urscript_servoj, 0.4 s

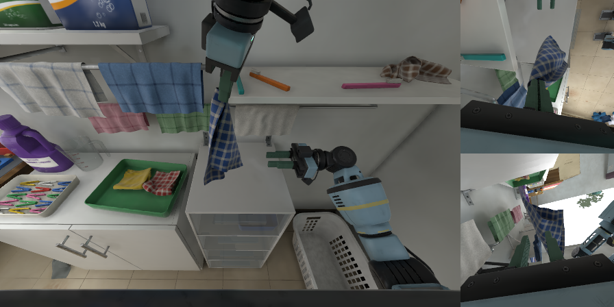R joints 44 25 -11 93 112 -77 -65, 498 -130 1047, 4 100 -3, -100 4 0, 30. L joints 155 6 -104 84 116 -93 146, 457 11 1275, 33 17 -93, -92 28 -27, 2. Torso joints 472. Base. Head 0 43. Camera 152 0 1397, 73 0 -68, 0 -100 0
servoj([0.7751, 0.4306, -0.1957, 1.6158, 1.9548, -1.3500, -1.1341]) # right
rq_move(184) # right
servoj([2.6989, 0.1113, -1.8180, 1.4712, 2.0160, -1.6153, 2.5538]) # left
rq_move(251) # left
set_torso([0.472])
set_base([0.000, 0.000, 0.0000])
set_head([0.0007, 0.7519])

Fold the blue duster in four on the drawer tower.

servoj([0.7744, 0.4303, -0.1958, 1.6143, 1.9548, -1.3504, -1.1353]) # right
servoj([2.7105, 0.0506, -1.8704, 1.3866, 2.0721, -1.6704, 2.7195]) # left
rq_move(254) # left
